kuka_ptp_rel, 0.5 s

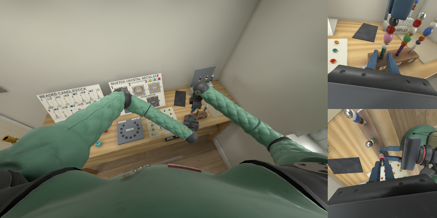R joints 22 44 -40 122 50 -105 143, 583 -241 172, -2 0 -100, -100 3 2, 13. L joints 61 1 -123 99 -15 -93 -64, 575 -239 71, 92 -20 -33, -21 -98 0, 26. Torso joints 899. Base. Camera 134 -8 847, 56 -2 -83, -4 -100 0

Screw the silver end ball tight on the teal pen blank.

R: PTP_REL {A1 2.69, A2 1.24, A3 -3.01, A4 -1.21, A5 3.37, A6 0.88, A7 1.78}
R: GRIP(0.0)
L: PTP_REL {A1 -0.14, A2 0.24, A3 -0.20, A4 2.40, A5 -0.34, A6 -2.25, A7 -0.48}
SET_torso({t1 1.3})
